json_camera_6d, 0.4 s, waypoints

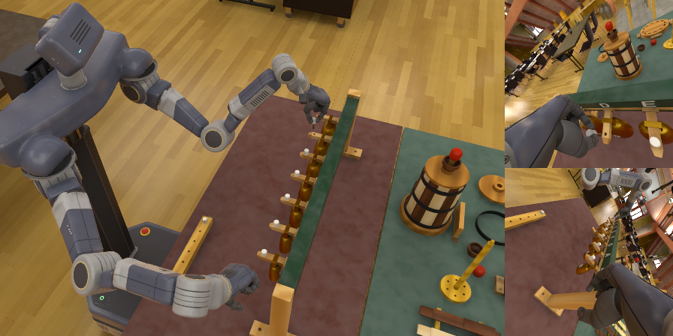R -23 304 1003, 31 71 63, 33 -71 63, 18, tips 15 24 125, 15 70 125, 6 43 74, -10 40 66, -22 39 60. L 206 -160 1397, 0 66 75, -97 18 -17, 2, tips 16 -33 124, 16 -56 126, 7 -44 67, -10 -41 60, -22 -41 54. Base. Camera 1256, 0 -66 -75
{"right": {"position": [-0.023, 0.304, 1.003], "rotation": [-0.892, -0.008, 0.452, 0.326, -0.705, 0.630], "gripper": 0.018, "thumb": [0.015, 0.024, 0.125], "index": [0.015, 0.070, 0.125], "middle": [0.006, 0.043, 0.074], "ring": [-0.010, 0.040, 0.066], "little": [-0.022, 0.039, 0.060]}, "left": {"position": [0.206, -0.160, 1.397], "rotation": [0.248, 0.724, -0.643, -0.969, 0.184, -0.167], "gripper": 0.002, "thumb": [0.016, -0.033, 0.124], "index": [0.016, -0.056, 0.126], "middle": [0.007, -0.044, 0.067], "ring": [-0.010, -0.041, 0.060], "little": [-0.022, -0.041, 0.054]}, "base": [0.000, 0.000, 0.000]}

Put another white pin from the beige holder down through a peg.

{"right": {"position": [-0.023, 0.304, 1.003], "rotation": [-0.892, -0.007, 0.453, 0.326, -0.705, 0.630], "gripper": 0.018, "thumb": [0.016, 0.023, 0.125], "index": [0.015, 0.070, 0.125], "middle": [0.006, 0.044, 0.074], "ring": [-0.010, 0.040, 0.065], "little": [-0.021, 0.039, 0.059]}, "left": {"position": [0.208, -0.154, 1.399], "rotation": [0.248, 0.759, -0.602, -0.969, 0.179, -0.173], "gripper": 0.000, "thumb": [0.016, -0.037, 0.123], "index": [0.017, -0.052, 0.124], "middle": [0.007, -0.044, 0.067], "ring": [-0.010, -0.041, 0.060], "little": [-0.021, -0.041, 0.055]}, "base": [0.000, 0.000, 0.000]}
